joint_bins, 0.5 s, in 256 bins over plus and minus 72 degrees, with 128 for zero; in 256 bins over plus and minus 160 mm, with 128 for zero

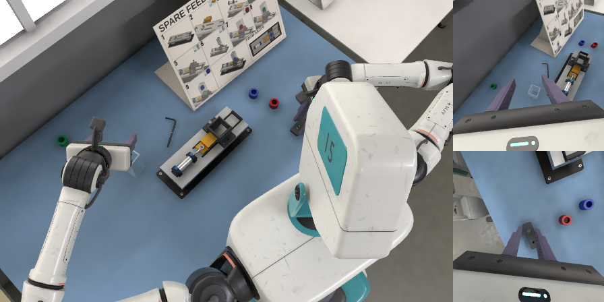R joints 88 76 -97 132 -93 74 -19, 337 -258 36, 5 17 -98, 96 -27 0, 36. L joints 107 76 -91 122 -87 62 13, 491 240 219, 52 -37 -77, -58 -82 0, 72. Torso joints 307. Base. Camera 0 277 1197, 30 -24 -92, -53 -85 4

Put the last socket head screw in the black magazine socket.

127 128 127 128 127 127 128 0 128 128 128 128 128 128 128 144 128 128 128 128
